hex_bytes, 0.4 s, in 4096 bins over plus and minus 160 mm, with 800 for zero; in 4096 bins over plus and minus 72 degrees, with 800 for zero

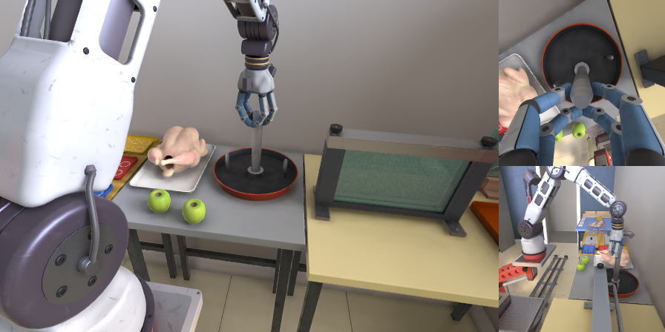R 24 324 729, 1 100 2, 83 0 -55, 22, tips 19 -19 145, 18 19 145, -18 5 141, -18 -4 141. Base. Camera 520, 1 55 84, 100 -3 0

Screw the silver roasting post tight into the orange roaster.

85275D8008077F8D3AF12800800800800800800800800800800800800800800800
